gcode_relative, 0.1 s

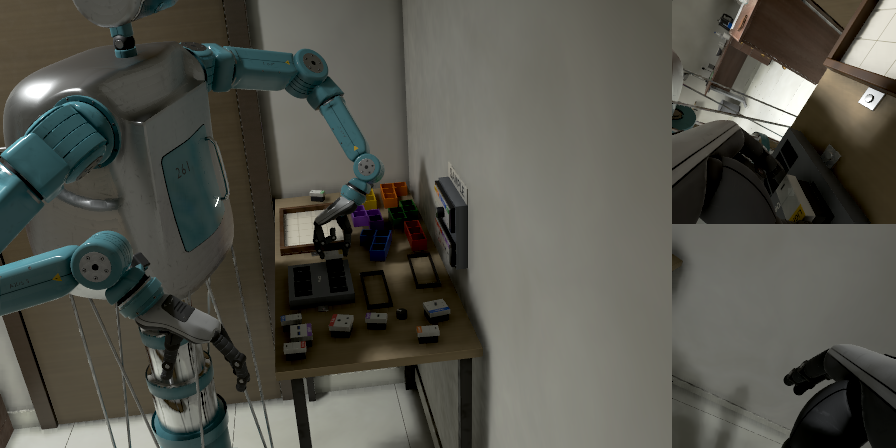R 276 -391 237, 0 0 -100, 100 0 0, 96, tips 15 -12 123, 21 106 124, 4 106 125. L 296 310 61, 8 -29 -95, 96 29 -1, 24, tips 15 -20 124, 15 -74 125, 6 -44 63. Base. Camera 683 -1116 841, -23 87 -43, 97 21 -8

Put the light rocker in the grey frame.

T2 G91 G1 X-0.1 Y-0.1 Z-3.4 A0.0 B0.0 C0.0 S8.8
